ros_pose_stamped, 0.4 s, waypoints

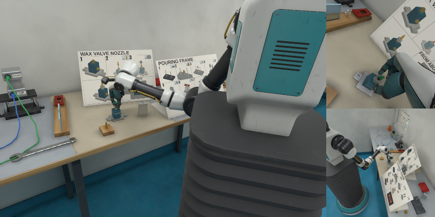R 533 -327 897, 1 1 -100, 78 -63 0, 15, tips 15 26 125, 15 68 126, 6 43 70, -10 41 62, -22 40 56. Base. Camera 130 533 1382, 17 -87 -47, -97 -22 5
pose: {position: {x: 0.5332, y: -0.3272, z: 0.8965}, orientation: {x: -0.902, y: -0.431, z: -0.006, w: 0.004}}
gripper: {position: 0.0148}
thumb: {thumb_x: 0.0151, thumb_y: 0.0260, thumb_z: 0.1247}
index: {index_x: 0.0149, index_y: 0.0683, index_z: 0.1256}
middle: {middle_x: 0.0062, middle_y: 0.0433, middle_z: 0.0698}
ring: {ring_x: -0.0103, ring_y: 0.0411, ring_z: 0.0623}
little: {little_x: -0.0218, little_y: 0.0396, little_z: 0.0556}
base: {forward: 0.0000, left: 0.0000, turn_left: 0.000}

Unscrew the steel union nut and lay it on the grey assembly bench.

pose: {position: {x: 0.5333, y: -0.3266, z: 0.8954}, orientation: {x: -1.000, y: -0.009, z: 0.002, w: 0.002}}
gripper: {position: 0.0145}
thumb: {thumb_x: 0.0154, thumb_y: 0.0261, thumb_z: 0.1247}
index: {index_x: 0.0150, index_y: 0.0672, index_z: 0.1255}
middle: {middle_x: 0.0063, middle_y: 0.0432, middle_z: 0.0729}
ring: {ring_x: -0.0103, ring_y: 0.0411, ring_z: 0.0651}
little: {little_x: -0.0209, little_y: 0.0387, little_z: 0.0586}
base: {forward: -0.0001, left: 0.0001, turn_left: 0.000}
